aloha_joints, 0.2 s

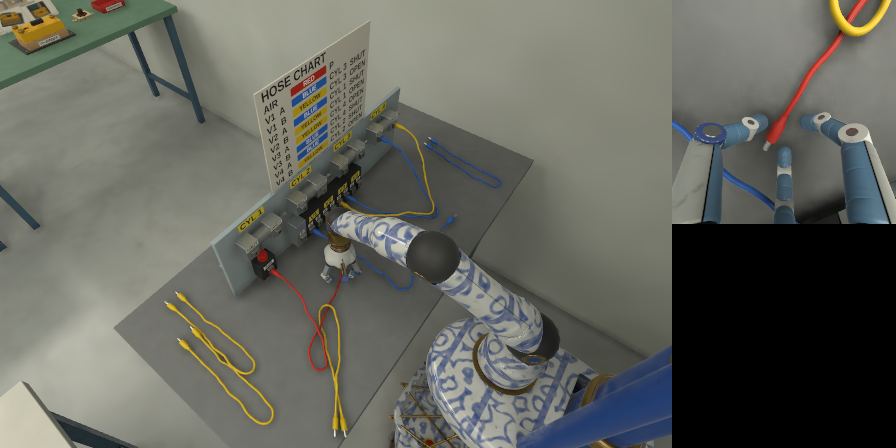R joints -29 44 -35 94 31 53 -36, 561 35 14, 0 0 -100, 96 29 0, 42, tips 0 -29 146, 25 14 146, -25 15 146. Torso joints 506. Base. Camera 191 523 1042, 38 -48 -79, -79 -62 0
[-0.497, 0.768, -0.619, 1.633, 0.538, 0.919, -0.624, 0.29, 0.000, -0.029, 0.146, 0.025, 0.014, 0.146, -0.025, 0.015, 0.146, 0.506, 0.000, 0.000, 0.000]

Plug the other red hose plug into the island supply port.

[-0.497, 0.767, -0.617, 1.638, 0.540, 0.917, -0.626, 0.00, 0.000, -0.010, 0.139, 0.002, 0.002, 0.135, 0.000, 0.000, 0.134, 0.506, 0.000, 0.000, 0.000]
